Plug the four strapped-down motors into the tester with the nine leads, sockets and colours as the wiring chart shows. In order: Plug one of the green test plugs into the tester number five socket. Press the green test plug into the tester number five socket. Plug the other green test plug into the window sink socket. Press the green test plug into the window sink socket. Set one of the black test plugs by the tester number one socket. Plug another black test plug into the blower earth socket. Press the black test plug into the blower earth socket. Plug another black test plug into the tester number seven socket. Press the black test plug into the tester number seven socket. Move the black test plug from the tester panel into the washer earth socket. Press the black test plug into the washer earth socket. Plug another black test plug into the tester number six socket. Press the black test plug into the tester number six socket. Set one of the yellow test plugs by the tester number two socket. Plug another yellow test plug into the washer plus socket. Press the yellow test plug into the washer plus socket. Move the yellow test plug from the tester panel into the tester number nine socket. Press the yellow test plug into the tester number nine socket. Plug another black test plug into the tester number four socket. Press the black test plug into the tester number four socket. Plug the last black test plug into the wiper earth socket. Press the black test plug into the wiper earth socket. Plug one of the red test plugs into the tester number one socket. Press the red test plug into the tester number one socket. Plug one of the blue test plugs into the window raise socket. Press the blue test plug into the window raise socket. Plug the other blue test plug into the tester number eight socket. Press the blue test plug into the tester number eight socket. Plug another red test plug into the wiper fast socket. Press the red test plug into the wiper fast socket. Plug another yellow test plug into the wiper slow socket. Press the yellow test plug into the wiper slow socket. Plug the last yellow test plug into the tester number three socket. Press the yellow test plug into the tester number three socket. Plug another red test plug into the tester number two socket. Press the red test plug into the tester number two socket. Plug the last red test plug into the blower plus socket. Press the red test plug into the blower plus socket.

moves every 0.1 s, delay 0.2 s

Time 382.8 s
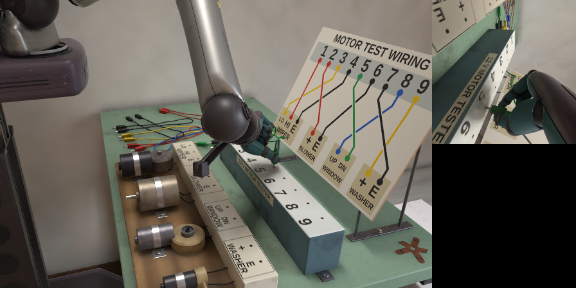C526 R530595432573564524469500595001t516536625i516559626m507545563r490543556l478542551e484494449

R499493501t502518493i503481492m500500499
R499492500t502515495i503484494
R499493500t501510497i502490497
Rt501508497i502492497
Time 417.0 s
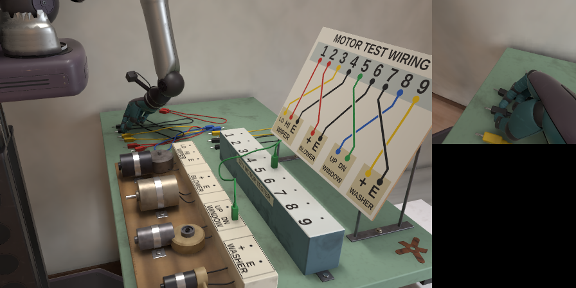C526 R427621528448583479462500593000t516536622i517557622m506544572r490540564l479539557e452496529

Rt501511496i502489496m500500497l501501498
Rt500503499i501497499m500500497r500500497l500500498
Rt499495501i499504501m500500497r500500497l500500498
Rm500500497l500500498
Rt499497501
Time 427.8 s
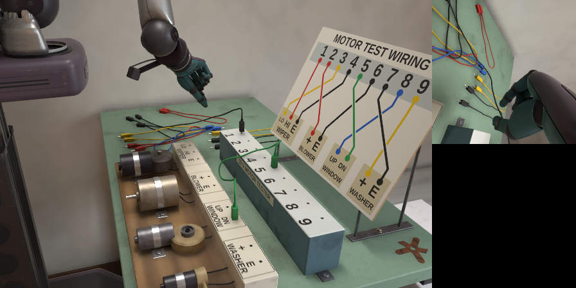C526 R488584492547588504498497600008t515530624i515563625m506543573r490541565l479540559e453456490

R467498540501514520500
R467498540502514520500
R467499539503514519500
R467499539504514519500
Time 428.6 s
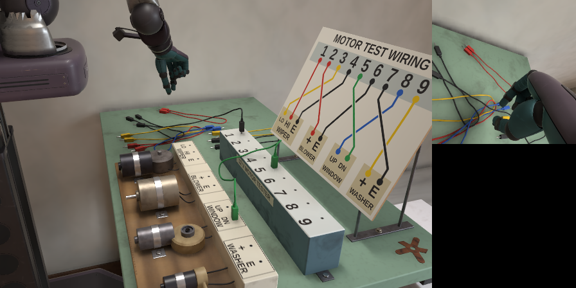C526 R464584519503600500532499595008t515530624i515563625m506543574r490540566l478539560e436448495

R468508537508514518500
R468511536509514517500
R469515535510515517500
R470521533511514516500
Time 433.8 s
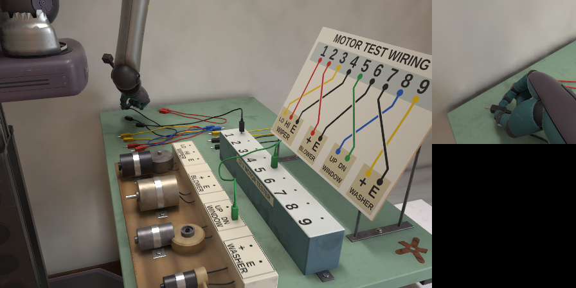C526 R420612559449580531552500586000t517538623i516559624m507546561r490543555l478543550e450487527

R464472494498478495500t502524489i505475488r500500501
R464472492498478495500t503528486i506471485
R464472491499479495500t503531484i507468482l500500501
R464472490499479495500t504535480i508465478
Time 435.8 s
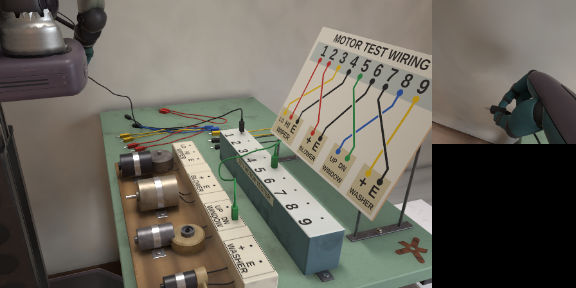C526 R381583547459591489473500596000t517537623i516558624m507545562r490544555l478542550e424452511

R529500499501499497500
R547499498502499494500
R558499496503498491500
R563499492503498488500
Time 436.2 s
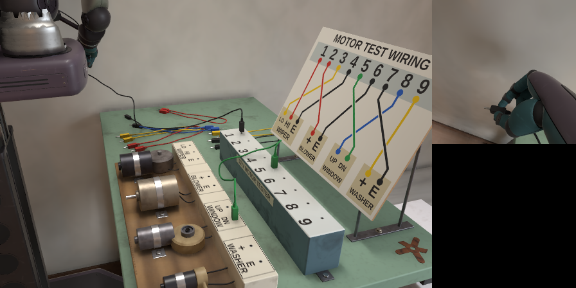C526 R389583547462592489472500596000t517537623i517559625m507545562r490544555l478542550e427451509

R564500489503498487500
R563499485504498487500
R562499480504498487500e506494484
R561498475504498486500
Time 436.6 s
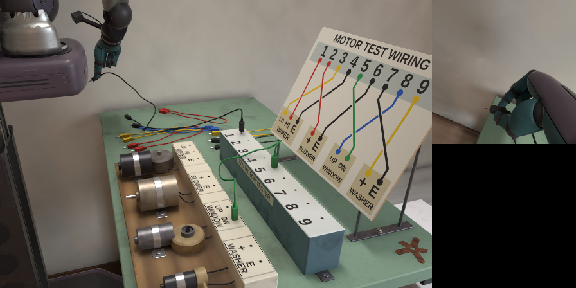C526 R412583545476597492470500595000t517537623i517559625m507545562r490544555l478542550e431449502

R559497470504498486500
R556497465504497486500
R553497460504497487500
R548496455504498487500
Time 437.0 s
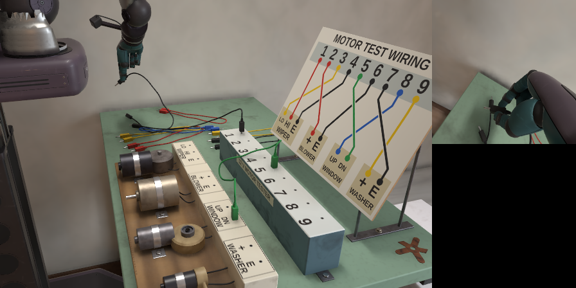C526 R433582536491600497467500595000t517537623i517559625m507545562r490544555l478542550e433447496

R544496450505498487500
R540496446505498487500
R538496444505498487500
R536496442504498487500
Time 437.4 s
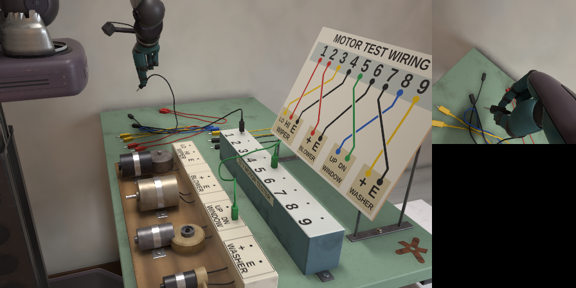C526 R450581520507600503465499594000t517537623i517559625m507545562r490544555l478542550e437445488

R534496442504498487500t502519492i503480491r500499501l500500501
R532496440504498487500t503521491i504478490
R530497439505498487500t502519492i503480491
R528498437505498487500t503523490i505477489
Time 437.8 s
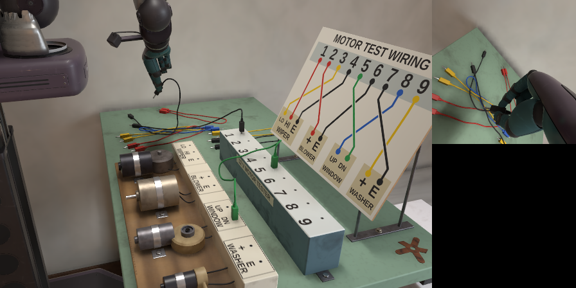C526 R463580501521597509463500593000t517537623i516558624m507545562r490543556l478542551e441445479

R525498437505498487500t503527487i506473486
R522499435505498487500t502524489i505476488r500501499
R518499434505498487500t502520491i504480491
R516501433505498487500t501515494i503484494
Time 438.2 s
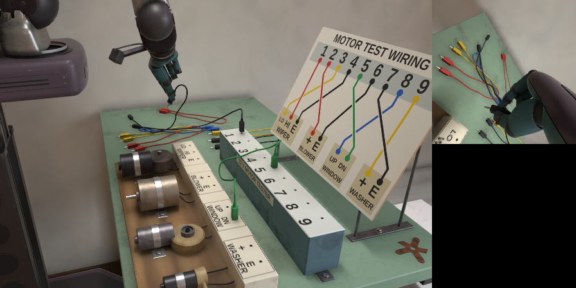C526 R473579480536592516460499592000t517538623i516558624m507545562r490543556l478542551e449448469

R514502433505498487500i502484493
R515504433505498487500i500483493
R517506434505498487500
R521510436505498488500
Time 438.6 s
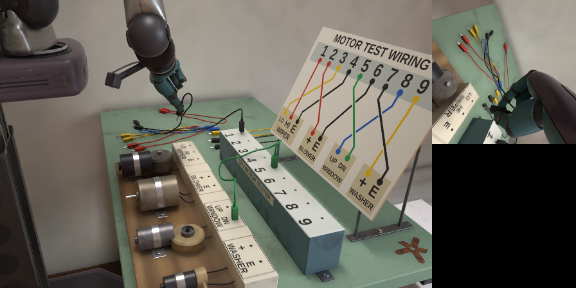C526 R479579458549584523458500591000t517537623i516558624m507546562r490544556l478542551e457454456

R525514440506497488500
R530520447506498488500
R532527454506498488500t502517493
R528533465505499489500t502520492i504480491
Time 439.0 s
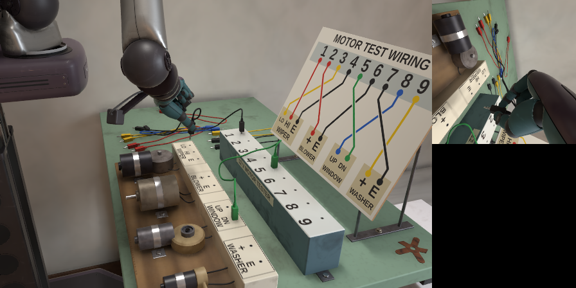C526 R488583438559575530455499589000t517537623i516558624m507546562r490544556l478542551e465466439

R521537475504499490500t502519492
R512535485503499492500t503523490i504476489
R506530493t503527487i501472485
R502520497t505531484i502469482
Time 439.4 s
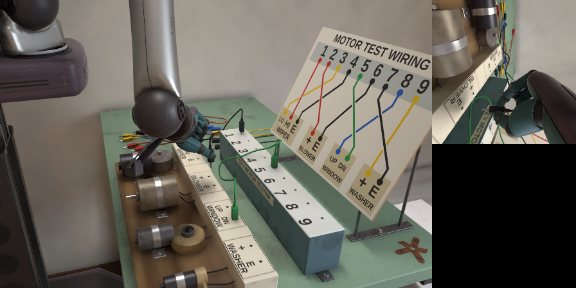C526 R497595428566566536453499588000t516538623i520558625m507546562r490544556l478542551e471481427

R499511500t506528486i505473486
Rt504520491i503480491m500500499l500501499
Rt504515494i502484494
Rl501500500
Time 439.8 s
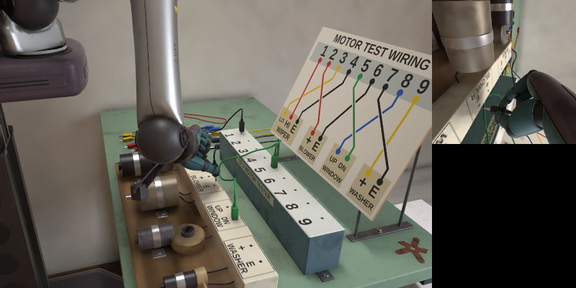C526 R498600427568564536453500588000t517538623i516558624m507545562r490544556l478542551e472486424

Rm500500501
hold
hold
R499499501
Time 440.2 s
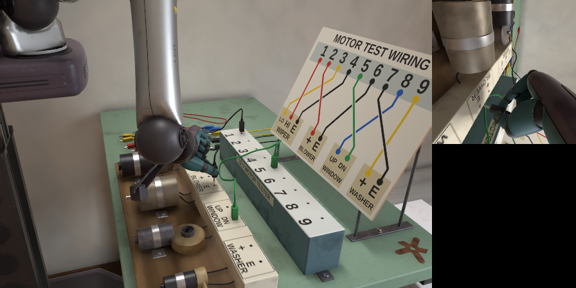C526 R497600427568564536453500588000t518538623i516559625m507545562r490544555l478542551e472486424

hold
R498499501t500515494i503483493
hold
hold
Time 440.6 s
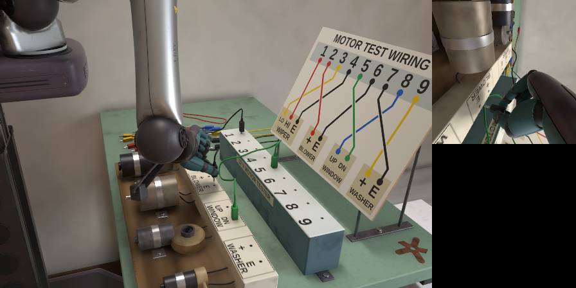C526 R497600427568564536453500588000t519538623i516559625m507545562r490544555l478542551e472486424

hold
hold
R499499501
hold
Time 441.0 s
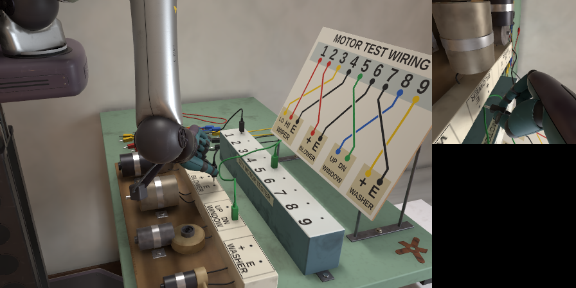C526 R497600427568564536453500588000t518538623i516559624m507545562r490544555l478542551e472486424

hold
hold
R500501498
R500503497
R500504497
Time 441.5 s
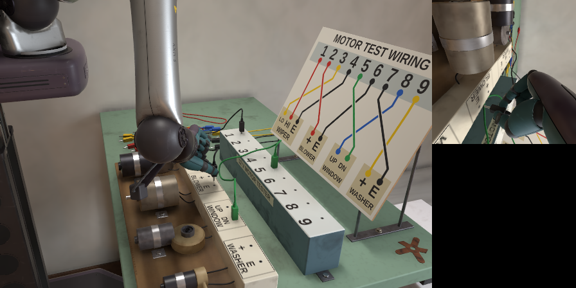C526 R497600427568564536453500588000t518538623i516559624m507545562r490544555l478542551e472486424

R499504499t499515495
R499505500
R499506500
hold
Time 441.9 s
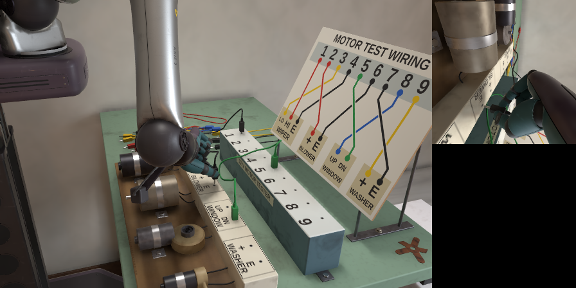C526 R498602426568564536453500588000t517537623i516559624m507545562r490544555l478542551e473488424

hold
R499500500
hold
Rt501518493i503481492
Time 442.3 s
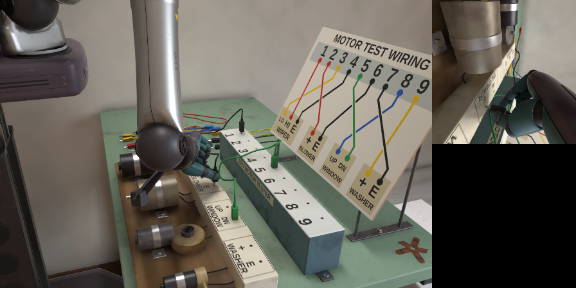C526 R498603426568564536453500588000t517537623i516558624m507545562r490544555l478542551e473489423

Rt502522490i505477489
Rt503526487i506473486
Rt502525489i505475488
Rt501516493i503482492m500500499
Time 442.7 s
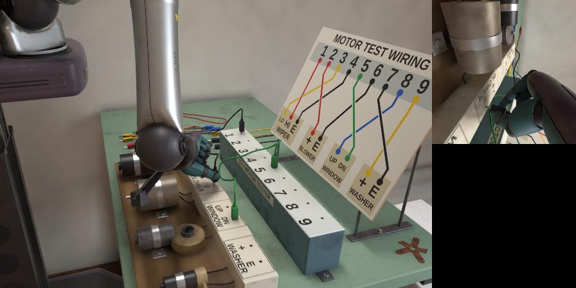C526 R498603426568564536453500588000t517537623i516558624m507545562r490544555l478542551e473489423

Rt501515494i503483493
Rm499500500
Rm500500501
hold
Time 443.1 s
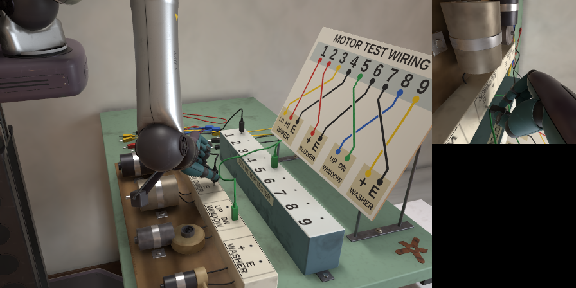C526 R498603426568564536453500588000t517537623i516558624m506545562r490544555l478542551e473489423

hold
R499499501t501514495i503485494
R498499501t500512496i502487495
R498500500t500511496i502488496
R499501500t500510496i502490496
R499502500t500509497i502491497
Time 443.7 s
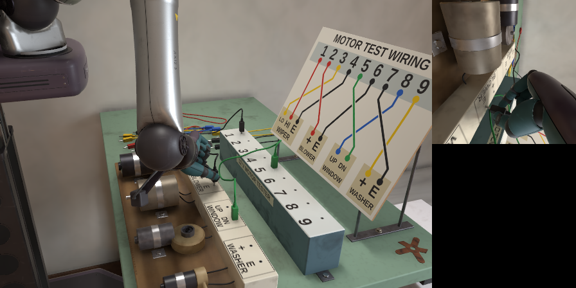C526 R497603426568564536453500588000t517537623i516558624m507545562r490544555l478542551e473489423

R499502500
R499502500t501511497i502488496
R499503500t501513496i502486495
R499504500t501515494i502484493
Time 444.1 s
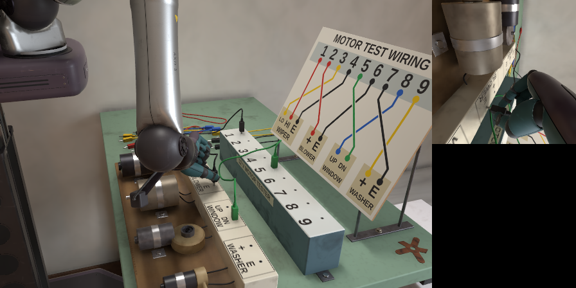C526 R497603426568564536453500588000t516537623i517559624m507545562r490544555l478542551e473489423

R499504500t502517493i503482492
Rt503519492i504480491
Rt503521491i504479491
R500502500t502520492
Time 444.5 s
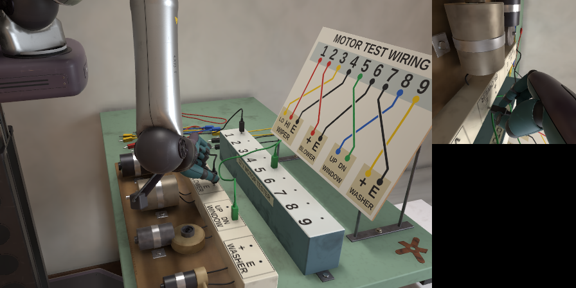C526 R497604426568564536453500588000t516537623i519558624m507545562r490544555l478542551e473490423

hold
hold
Rt504521491i503480491
hold
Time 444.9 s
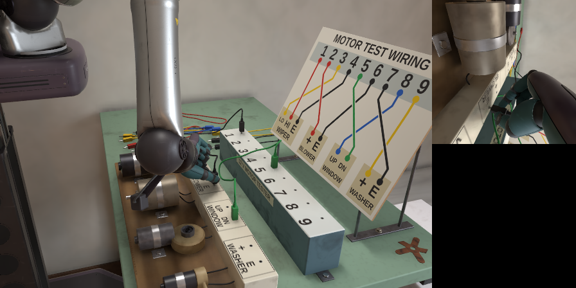C526 R497605426568564536453500588000t516537623i516558624m507545563r490544555l478542551e473490423

Rt502511496i502490496
R499500501t499500500i501500500
R499499501t500499500i500501500
Ri500499500
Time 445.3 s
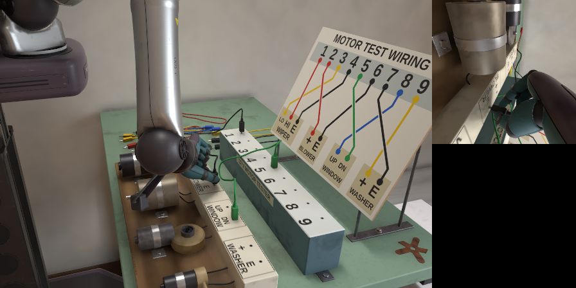C526 R497605426568564536453500588001t516537623i516559624m507545563r490544555l478542551e473490423

R499496501
R500491502
R500486502
R501485502
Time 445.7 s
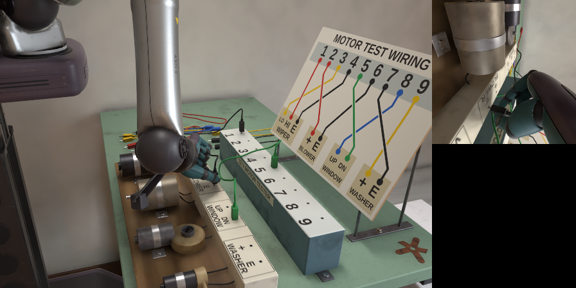C526 R498604426568564536453500588003t516535624i516560625m507545563r490544555l478542551e473489423

R500487502t499502499i500498499
Ri500498499
Rt500498500i500499500m500499504r500498504l500498503
Rt500496501i500502501m500500505r500499504
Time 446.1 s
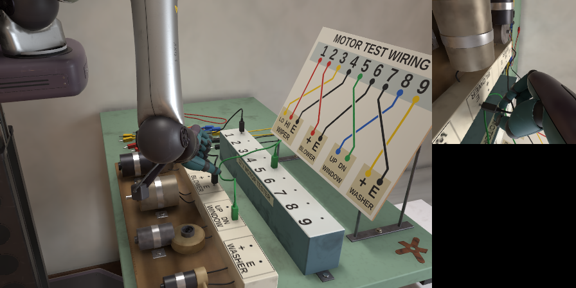C526 R498600427568564536453500588000t515537623i516558624m507545562r490544555l478542551e472486425

Rm500499505r500498506l501498506
Rt499497501i499502501m500497505r500499503l500500504
Ri499502501m500498505r500499502l500500503
Rt500499501r500500502l500500502
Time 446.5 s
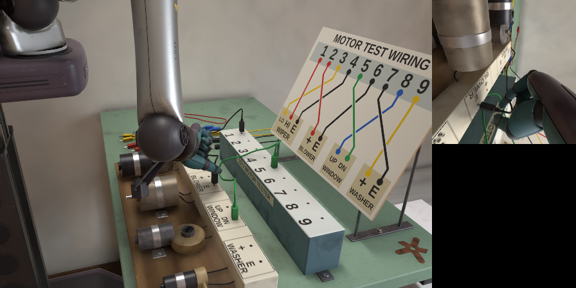C526 R498599427568564536453500588004t515533624i516560625m507544568r490541561l478540556e472486425

hold
Rt500505500i500495500m499501503r500499504l501499503
Rt500506500i501495500
Rt500506500i501494500
Rt500505500i501494500
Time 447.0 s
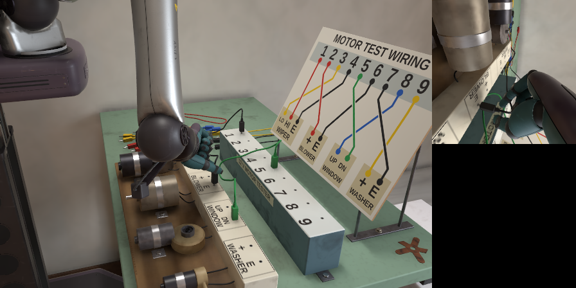C526 R498599427568564536453500588002t515534624i515560626m506543573r490541564l479539559e472486425

Rt500505500i500494500
Rt500501499i500497499
Rt501509497i502490497m500500499r500500499l500500499
Rt502516495i503484494m500500497r500500497l500500497
